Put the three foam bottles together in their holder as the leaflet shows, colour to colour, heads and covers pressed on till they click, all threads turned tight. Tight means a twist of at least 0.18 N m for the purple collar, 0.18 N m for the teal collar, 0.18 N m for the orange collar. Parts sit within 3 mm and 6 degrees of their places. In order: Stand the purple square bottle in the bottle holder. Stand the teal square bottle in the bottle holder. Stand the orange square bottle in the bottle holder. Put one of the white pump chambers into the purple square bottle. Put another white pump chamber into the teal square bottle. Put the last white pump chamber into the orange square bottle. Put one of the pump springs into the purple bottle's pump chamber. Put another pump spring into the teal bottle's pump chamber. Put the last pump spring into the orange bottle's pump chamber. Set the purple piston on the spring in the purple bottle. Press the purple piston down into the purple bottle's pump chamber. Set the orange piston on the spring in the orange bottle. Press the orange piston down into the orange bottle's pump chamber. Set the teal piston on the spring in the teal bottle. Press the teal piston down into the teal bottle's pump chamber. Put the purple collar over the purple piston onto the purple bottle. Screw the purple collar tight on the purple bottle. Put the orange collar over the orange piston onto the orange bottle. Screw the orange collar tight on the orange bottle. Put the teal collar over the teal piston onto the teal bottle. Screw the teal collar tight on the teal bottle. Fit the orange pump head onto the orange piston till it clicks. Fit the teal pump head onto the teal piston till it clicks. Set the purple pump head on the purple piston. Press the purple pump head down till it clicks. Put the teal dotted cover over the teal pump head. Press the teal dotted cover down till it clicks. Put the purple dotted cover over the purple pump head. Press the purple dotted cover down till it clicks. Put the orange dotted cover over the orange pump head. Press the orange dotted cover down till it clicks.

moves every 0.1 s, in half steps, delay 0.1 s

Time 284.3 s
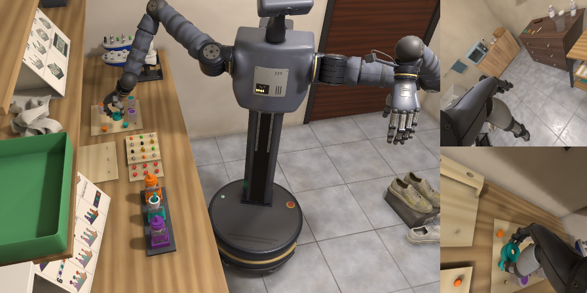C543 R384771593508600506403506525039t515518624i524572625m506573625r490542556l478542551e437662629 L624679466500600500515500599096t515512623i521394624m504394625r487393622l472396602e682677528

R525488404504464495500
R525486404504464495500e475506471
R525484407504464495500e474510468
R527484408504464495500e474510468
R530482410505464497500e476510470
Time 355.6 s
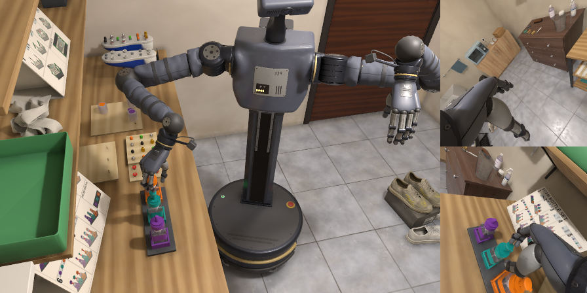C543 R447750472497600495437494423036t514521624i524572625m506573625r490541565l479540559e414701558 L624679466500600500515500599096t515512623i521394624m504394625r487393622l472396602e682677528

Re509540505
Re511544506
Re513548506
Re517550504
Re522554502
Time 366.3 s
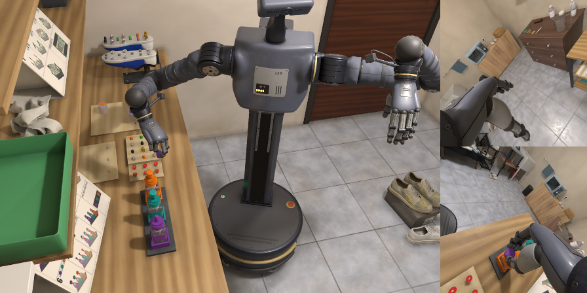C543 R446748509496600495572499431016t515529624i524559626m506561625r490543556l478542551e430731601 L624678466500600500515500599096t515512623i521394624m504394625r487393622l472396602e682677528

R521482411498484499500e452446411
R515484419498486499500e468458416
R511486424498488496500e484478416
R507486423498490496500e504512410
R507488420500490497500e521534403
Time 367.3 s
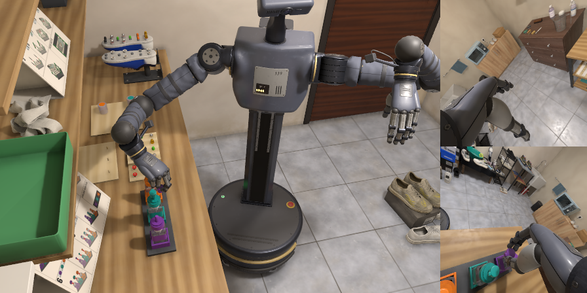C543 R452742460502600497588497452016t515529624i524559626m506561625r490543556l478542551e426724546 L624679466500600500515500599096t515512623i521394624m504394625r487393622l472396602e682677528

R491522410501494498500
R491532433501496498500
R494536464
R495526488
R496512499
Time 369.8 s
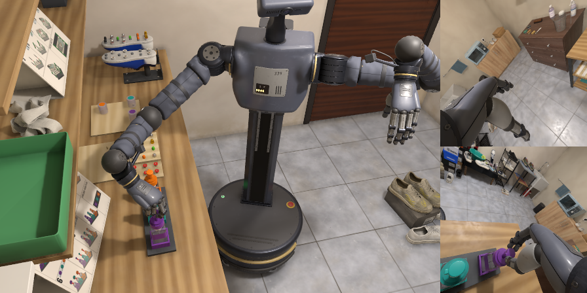C543 R450750442504600499590496456016t515528624i524558625m505560625r490543556l478542551e437721525 L624678466500600500515500599096t515512623i521394624m504394625r487393622l472396602e682677528

hold
hold
R496504507496500499500
R493508515493502499500
R494514513
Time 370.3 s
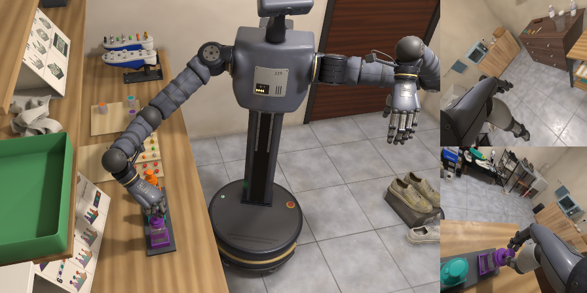C543 R450750443504600497590495456016t515528624i524558625m505560625r490543556l478542551e436721526 L624679466500600500515500599096t515512623i521394624m504394625r487393622l472396602e682676528

R498516506
R500516500t501518494m500495498
R501516498
R500516500
R499516502
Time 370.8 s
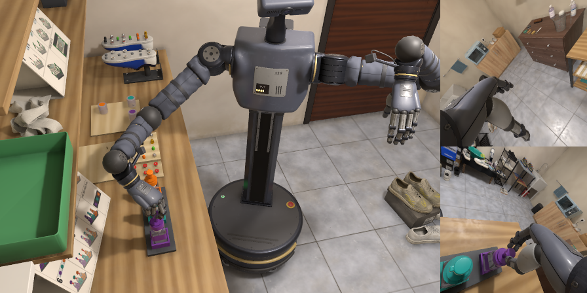C543 R449754444504600496589495455015t515529624i524558625m505560625r490543556l478542551e435724529 L624679466500600500515500599096t515512623i521394624m504394625r487393622l472396602e682676528

hold
R497514500
hold
hold
R497520500t502519494i498488495m500493497
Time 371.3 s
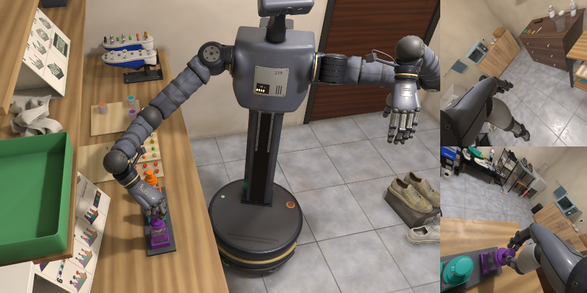C543 R449754444504600495589494455015t515529624i524559625m505561625r490543556l478542551e436724529 L625679466500600500515500599096t515512623i521394624m504394625r487393622l472396602e682677528

R497528500t502522493i498486495m500491497
R497534500t502523493
R497538500t502523492
Rt503524492i497488495m500489495
R497532500
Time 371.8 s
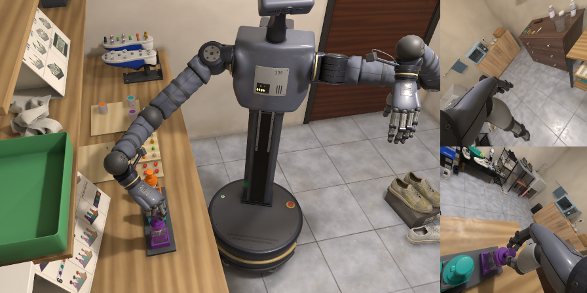C543 R449756444504600494589494455015t514530624i525558625m505561625r490543556l478542551e436725530 L625678467500600500515500599096t515512623i521394624m504394625r487393622l472396602e682676528

hold
hold
R497530500
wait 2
R497522500
R497514500
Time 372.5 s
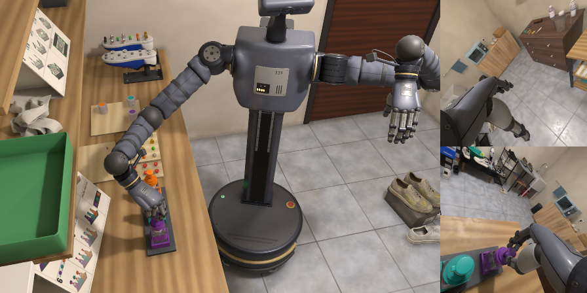C543 R449756444504600494589494455015t514530624i525558625m506560624r490543556l478542551e436725530 L625678467500600500515500599096t515512623i521394624m504394625r487393622l472396602e682677528

R498508499
R498504499
hold
R500506500
hold
hold
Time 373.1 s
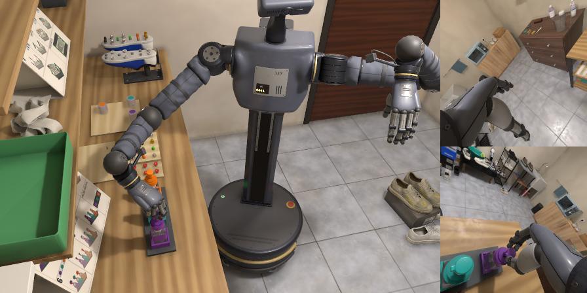C543 R449755444504600495589495455015t514529624i525558625m506560625r490543556l478542551e436724529 L624678466500600500515500599096t515512623i521394624m504394625r487393622l472396602e682677528

hold
Rt502518495i497491497m500492497
Rt501506499i499497499m500497499
Rt500499500i500501500m500501500
Rt500498500i501502500m500502500
Rt500497500i500503500m500503500
Rt500496500i500504500m500504500
Rt501492500i500513500m500510500r500500503l500499501
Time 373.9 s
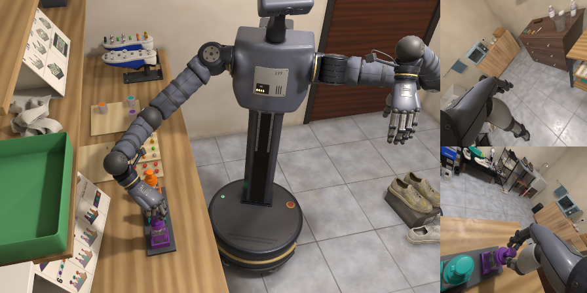C543 R449755444504600496589495455020t514526624i525561625m506563625r490543556l478542551e436725529 L624679466500600500515500599096t515512623i521394624m504394625r487393622l472396602e682677528

Rt501495500i499511500r500499504l501498505
Rt501498500i499507500m501506500r500498507l500499504
R500500500r500499504l500499503
Rr500501503l500500502
Rr500500502
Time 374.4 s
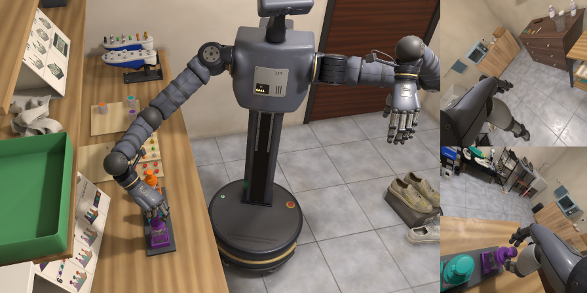C543 R449756444504600496589495455036t515521624i524572625m506573625r490541562l478540555e436725529 L624678466500600500515500599096t515512623i521394624m504394625r487393622l472396602e682676528

R500496500r500500502l501500502
R500482500
R499468502r500500502l500500502
R491472505
R482482509503500500500r500499501l500500501
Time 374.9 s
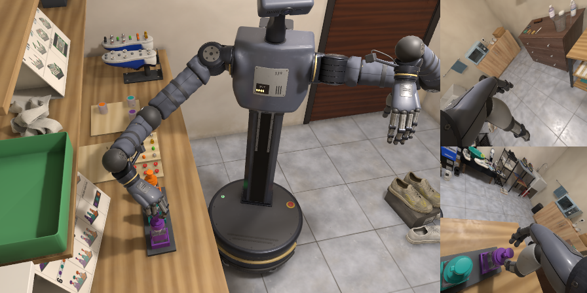C543 R449751444504600496589495455036t515521624i524572625m507573625r490541565l478540558e435723529 L624679466500600500515500599096t515512623i521394624m504394625r487393622l472396602e682676528

R473490511504500501500
R469498513504500501500
R480510509
R493518502
R499522502
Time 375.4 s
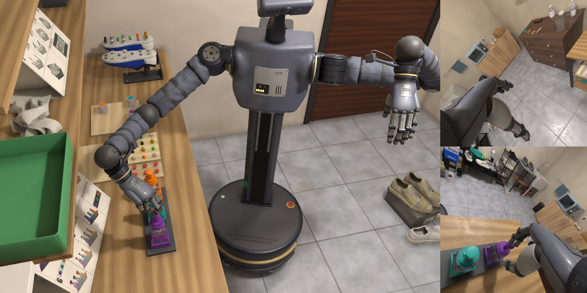C543 R443751447503600498589496455036t515521624i524572625m507573625r490540566l478540559e433721530 L624678466500600500515500599096t515512623i521394624m504394625r487393622l472396602e682677528

R499524502
R496530502m500500501
R494536501
R494542501i500502501
R494546501i500504501
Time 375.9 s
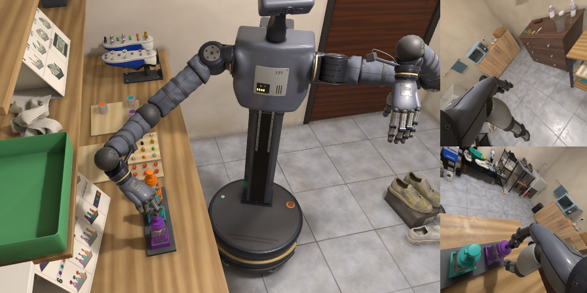C543 R443753447505600496589494455033t515521624i524569624m506570624r490540566l478540559e434722530 L625678467500600500515500599096t515512623i521394624m504394625r487393622l472396602e682676528

R494546501i500505502m500504502
R494550501i500506502
Ri500507503m500505503
R496548499i500508503m500506503
R497534497i501509503m500507503
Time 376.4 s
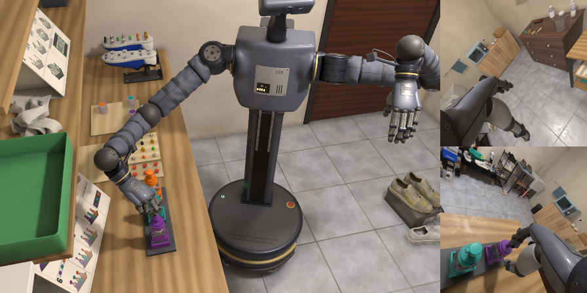C543 R442754448506600495589493455032t515521624i523568624m506569624r490540566l478540559e434723531 L625678467500600500515500599096t515512623i521394624m504394625r487393622l472396602e682677528

R500526497i501510503m500507503
R504516495i501510502m500507503
R505502494i501510502
R505492497i501510501
R505484497m500504502
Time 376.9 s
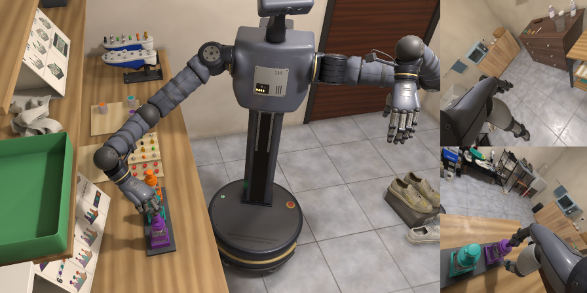C543 R442752447504600497589495455038t515521624i523575627m506575626r490540566l478540559e434722530 L624679466500600500515500599096t515512623i521394624m504394625r487393622l472396602e682677528

R503486500i501502500
Ri500495499m500498499
Ri500493499m500496498
Rm500496498
Rm500497499
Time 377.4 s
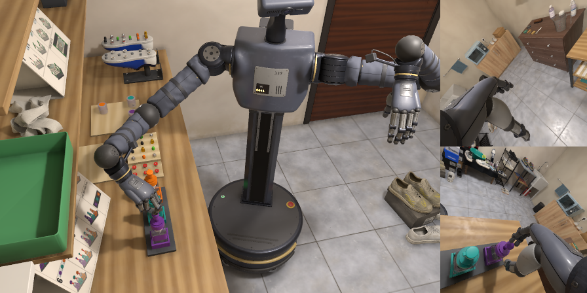C543 R443750447503600498589496455038t515521624i524574626m506574626r490540566l478540559e434721529 L624678466500600500515500599096t515512623i521394624m504394625r487393622l472396602e682676528

hold
Ri500499500
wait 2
R500492500
R500478500
R500470500
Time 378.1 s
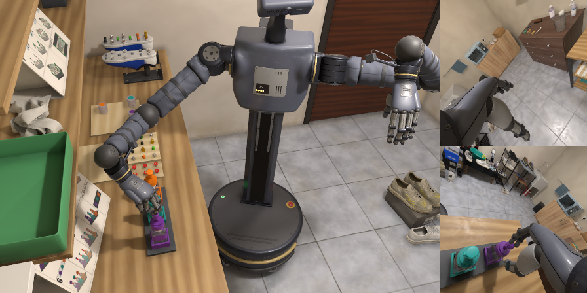C543 R443749447503600498589496455036t515521624i524572626m506572626r490540566l478540559e434721529 L624678466500600500515500599096t515512623i521394624m504394625r487393622l472396602e682676528

R500470500
R500478500
R500490500
hold
hold
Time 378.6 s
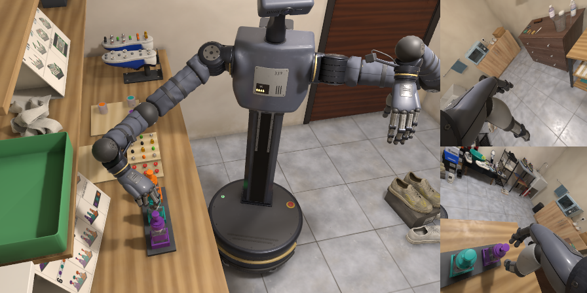C543 R443743447503600498589496455036t515521624i524572626m506572626r490540566l478540559e433719528 L624679466500600500515500599096t515512623i521394624m504394625r487393622l472396602e682677528

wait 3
R500504500
R500518500
R500530500
R502530501
R503524500
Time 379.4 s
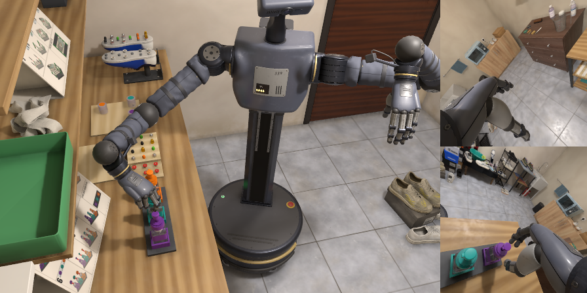C543 R443747447503600498589496455036t515521624i524572626m506572626r490540566l478540559e433720529 L624679466500600500515500599096t515512623i521394624m504394625r487393622l472396602e682677528

R503518500
R502518501
R500518500e498502506
R497520500
R496524502
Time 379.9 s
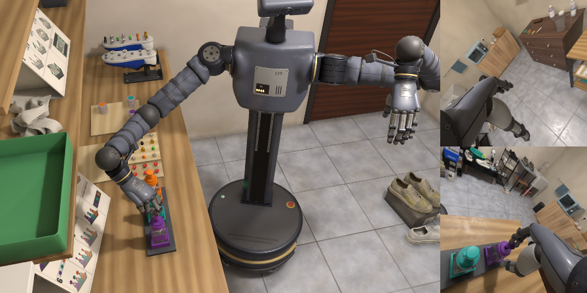C543 R443752447503600498589496455036t515521624i524572626m506572625r490540566l478540559e434722530 L624679466500600500515500599096t515512623i521394624m504394625r487393622l472396602e682677528

R496530502
R493536502m500501500
R492540501
R490544502i500501500m501502501
R490550502
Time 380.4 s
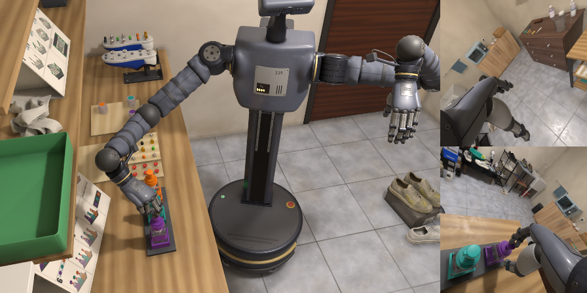C543 R443754447505600496589494455035t515521624i524572625m506572624r490540566l478540559e434723530 L625678467500600500515500599096t515512623i521394624m504394625r487393622l472396602e682676528

R490552502
R490552502m500502502
Rm500502503
Ri499500502
R490550502m501503504
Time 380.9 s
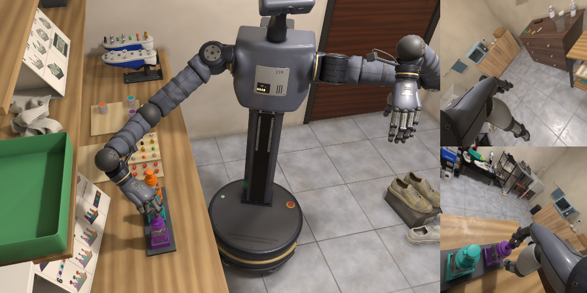C543 R443754447507600494589491456036t515521624i524573624m506572624r490540566l478540559e434723531 L625678467499600500515501599096t515512623i521394624m504394625r487393622l472396602e682677528

R492542501
R494532501
R496522499
R498510499
R500498500
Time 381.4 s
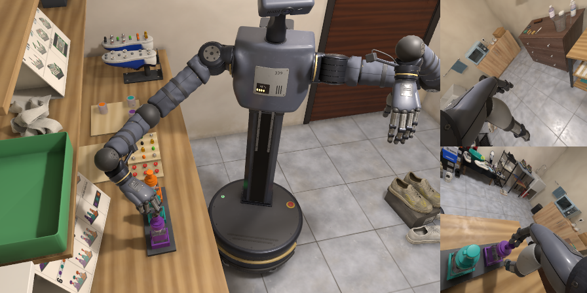C543 R443753447505600496589493455036t515521624i524573626m506573626r490540566l478540559e434723531 L625679466500600500515500599096t515512623i521394624m504394625r487393622l472396602e682677528

R500488500
R500478500
R502474501i501500499m500499499
R502484501m499498498
R500494500
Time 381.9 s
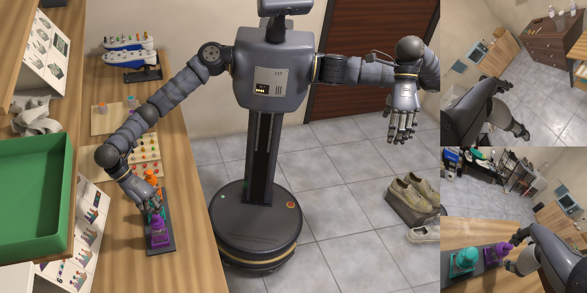C543 R443749447503600498589496455037t515521624i524572626m507574627r490540566l478540559e433721530 L624678466500600500515500599096t515512623i521394624m504394625r487393622l472396602e682677528

hold
hold
R511502493
R523504488
R527508486
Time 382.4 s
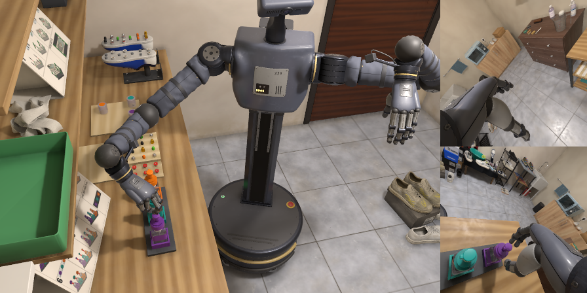C543 R445749446503600498589496455036t515521624i524573625m506572625r490540566l478540559e434720529 L624678466500600500515500599096t515512623i521394624m504394625r487393622l472396602e682677528

R524510486
R515514491
R505520497
R502524501
R499522502
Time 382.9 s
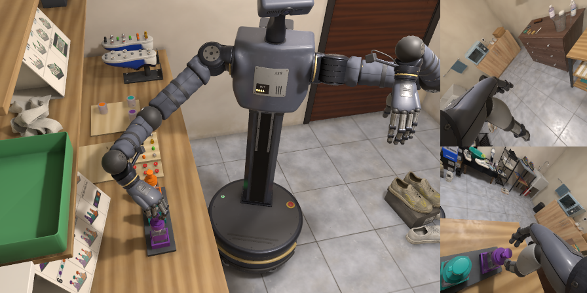C543 R449753443503600498589496455036t515521624i524573625m506572625r490540566l478540559e436722527 L624678466500600500515500599096t515512623i521394624m504394625r487393622l472396602e682677528

R499514502
hold
R500500500
hold
Rt500503500i500496500m500496500
Rt500504500m500495500
Ri500495500m500495500
